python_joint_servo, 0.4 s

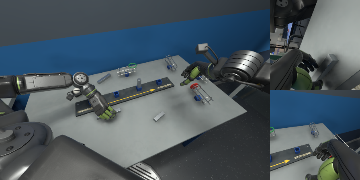R joints 95 38 -89 109 -117 61 -93, 519 -28 1051, 0 43 -90, 100 1 1, 50, tips 15 14 124, 21 80 126, 4 79 125, -12 80 121, -28 82 109. L joints 66 87 -91 116 127 -61 -136, 300 277 872, 34 -34 -87, 71 70 0, 31, tips 15 -24 125, 21 -71 125, 4 -70 125, -12 -71 122, -28 -71 109. Torso joints 422. Base. Camera 94 33 1388, 60 27 -75, 40 -91 0
right.servo_j([1.663, 0.662, -1.550, 1.908, -2.035, 1.061, -1.623])
right.gripper.move(0.050)
right.move_thumb(0.015, 0.014, 0.124)
right.move_index(0.021, 0.080, 0.126)
right.move_middle(0.004, 0.079, 0.125)
right.move_ring(-0.012, 0.080, 0.121)
right.move_little(-0.028, 0.082, 0.109)
left.servo_j([1.152, 1.511, -1.591, 2.030, 2.215, -1.065, -2.370])
left.gripper.move(0.031)
left.move_thumb(0.015, -0.024, 0.125)
left.move_index(0.021, -0.071, 0.125)
left.move_middle(0.004, -0.070, 0.125)
left.move_ring(-0.012, -0.071, 0.122)
left.move_little(-0.028, -0.071, 0.109)
torso.move(0.422)
base.move(0.000, 0.000, 0.000)

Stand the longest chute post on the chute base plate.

right.servo_j([1.663, 0.660, -1.551, 1.906, -2.034, 1.061, -1.624])
right.move_middle(0.004, 0.080, 0.126)
left.servo_j([1.139, 1.501, -1.597, 2.016, 2.213, -1.052, -2.385])
left.gripper.move(0.018)
left.move_thumb(0.015, -0.032, 0.125)
left.move_index(0.021, -0.065, 0.125)
left.move_middle(0.004, -0.062, 0.125)
left.move_ring(-0.012, -0.062, 0.122)
left.move_little(-0.028, -0.063, 0.109)
